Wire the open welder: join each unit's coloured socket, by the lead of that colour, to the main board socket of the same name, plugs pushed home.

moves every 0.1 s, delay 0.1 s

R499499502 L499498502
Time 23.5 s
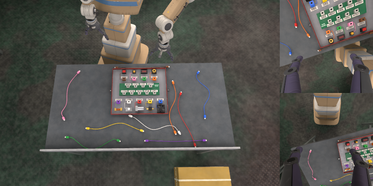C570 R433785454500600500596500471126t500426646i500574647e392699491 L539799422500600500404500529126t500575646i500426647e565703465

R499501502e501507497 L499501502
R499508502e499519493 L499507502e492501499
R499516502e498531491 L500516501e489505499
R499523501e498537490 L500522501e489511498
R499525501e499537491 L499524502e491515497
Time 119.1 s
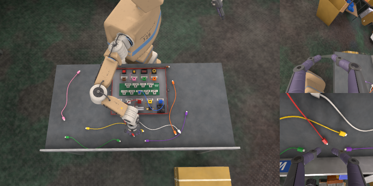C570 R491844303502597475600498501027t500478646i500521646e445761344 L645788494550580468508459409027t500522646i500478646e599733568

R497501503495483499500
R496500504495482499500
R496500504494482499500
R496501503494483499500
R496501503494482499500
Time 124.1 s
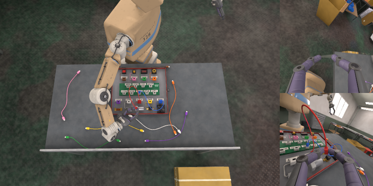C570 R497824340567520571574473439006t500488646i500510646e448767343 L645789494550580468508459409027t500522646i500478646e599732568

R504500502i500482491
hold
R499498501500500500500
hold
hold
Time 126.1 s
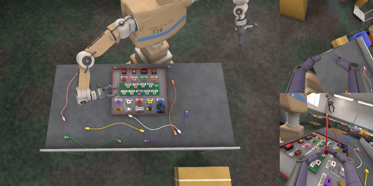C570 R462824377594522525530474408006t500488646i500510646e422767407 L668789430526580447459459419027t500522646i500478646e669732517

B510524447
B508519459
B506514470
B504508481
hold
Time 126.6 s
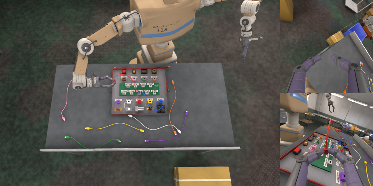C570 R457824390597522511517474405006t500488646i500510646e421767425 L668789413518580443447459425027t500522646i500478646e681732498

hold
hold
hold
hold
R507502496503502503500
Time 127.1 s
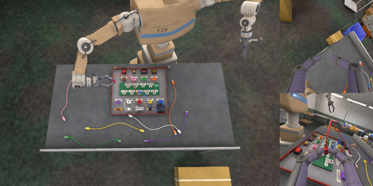C570 R456825390597522511517474405006t500488646i500510646e421767425 L668788412518580443447459425027t500522646i500478646e681732498

R514507490507504507500
R520512485510505510500
R523515483512507511500
R522516485513508511500t500513494i500480490e501512501
R519515487512508510500t500516492i500475486e499510506
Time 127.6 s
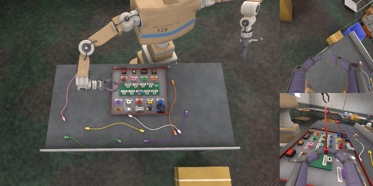C570 R466833382593536507509495401005t500488646i500510646e422770423 L668789412518580443447459425027t500522646i500478646e681732498

R515512488509508508500t500519491i500472484e497508506
R512509490507508507500t500521489i500468480e498507506
R508505494504505505500t500523487i500465477e500505504
R503501498501502502500t500524486i500464476e500502501
R501498500500501500500t500518491i500472483
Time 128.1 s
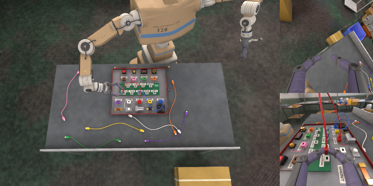C570 R472838377589545503499508400004t500489645i500510646e421773425 L668789412518580443447459425027t500522646i500478646e681732498

Rt500512495i500480490
Rt500510496i500482491
hold
R498507502500499496500t500511495
R495516502499497491500
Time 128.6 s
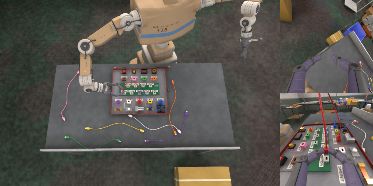C570 R471839378590543503499508400005t500488646i500510646e422774424 L668788413518580443447459425027t500522646i500478646e681732498

R497516500498497493500t500513494i500480490
R502510500t500516492i500476487
R505507502t500513494i500480490
R504504502500500500500t500511495i500482491
R504503502
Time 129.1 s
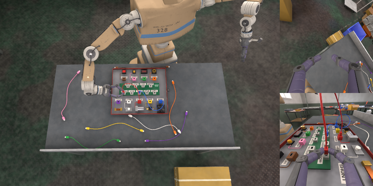C570 R471845378593537505503506400005t500488646i500510646e427779418 L668788412518580443447459425027t500522646i500478646e681732498

R503502501
R503502501
R502502502t500512495
R501502502t500515493i500478488
Rt500518492i500474486
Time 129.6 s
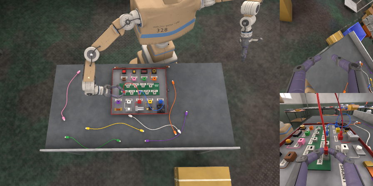C570 R472846377593537505502506400005t500488646i500510645e428781418 L668789413518580443447459425027t500522646i500478646e681732498

Rt500520490i500471483
Rt500523488i500468480
Rt500526486i500465476
hold
Rt500525486
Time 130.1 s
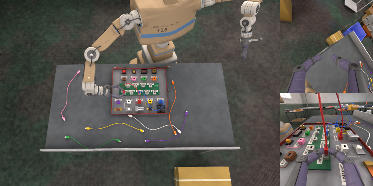C570 R472847377593537505502506400004t500489646i500509645e428781418 L668789412518580443447459425027t500522646i500478646e681733498

R502500502
R501498502
R500497502
Ri500465477
R500498502t500519491i500472485
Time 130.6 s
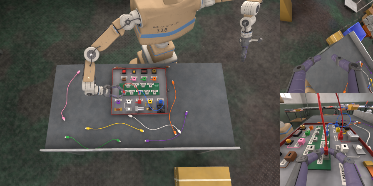C570 R472846377593537505503507400004t500489645i500510645e428780418 L668789412518580443447459425027t500522646i500478646e681733498

R500500502t500516493i500477488
R500501502t500517492i500475486
Rt500512495i500481491
Rt500515494i500478489
Rt500517492i500474486
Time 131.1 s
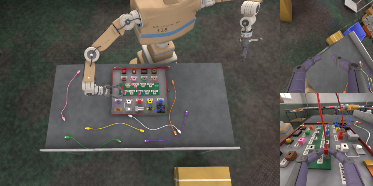C570 R471847378593537505502506400005t500488646i500510645e428781418 L668789412518580443447459425027t500522646i500478646e681732498

Rt500520490i500471483
R501499501t500524486i500466478
R501497501t500526485i500464476
R501495501500499502500
R501493501501498506500t500522489i500468481
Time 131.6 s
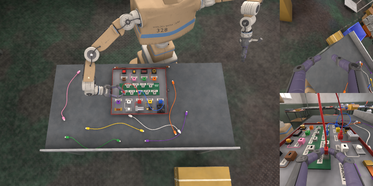C570 R472846377592538505503507400004t500489645i500510645e428780418 L668789412518580443447459425027t500522646i500478646e681733498

R501493501501498509500t500519490i500471483
R501497502500498507500t500521489i500470481
R501500502t500515493i500477488
R501502501t500511496i500483492
R501502501
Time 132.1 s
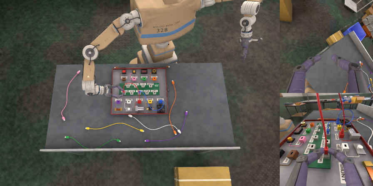C570 R472846377589546508505508400005t500488646i500510645e427777418 L668789412518580443447459425027t500522646i500478646e681732498

R501502501t500512495i500482492
R500503501t500516493i500479489
Rt500519491i500475486
Rt500521489i500472483
Rt500524487i500468480
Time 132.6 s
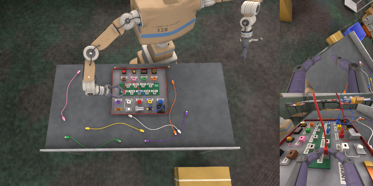C570 R472846377589545508505507400005t500488646i500509645e428777417 L668789413518580443447459425027t500522646i500478646e681732498

Rt500526485i500466477
Ri500465477
hold
hold
R500501502
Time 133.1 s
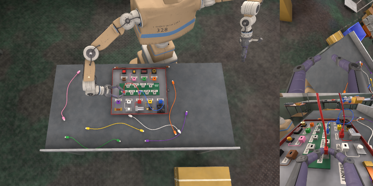C570 R472846377589545508505507400004t500489646i500509645e428777417 L668789413518580443447459425027t500522646i500478646e681733498

R500499502
R500496501
hold
Rt500523487i500468480
R501499501t500517492i500475487
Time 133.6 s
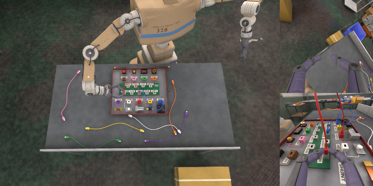C570 R472846377588546508505508400004t500489646i500509645e427777418 L668789412518580443447459425027t500522646i500478646e681732498

R501501501t500511495i500484493
R501503501
R501504501i500483492
Rt500515493i500480490
R500502502t500518491i500476487
